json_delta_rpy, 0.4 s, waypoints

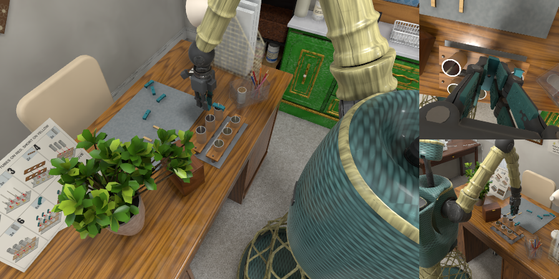R 571 -352 189, 1 -1 -100, -29 -96 1, 15. Base. Camera 296 335 942, 21 -56 -80, -95 -32 -3

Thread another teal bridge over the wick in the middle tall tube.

{"arm": {"position": {"x": -23.6, "y": 9.9, "z": -16.6}, "rotation": {"roll": 0.3, "pitch": 0.4, "yaw": 5.0}, "grip": 0.00}, "base": {"forward": 0.1, "left": 0.0, "turn_left": 0.0}}
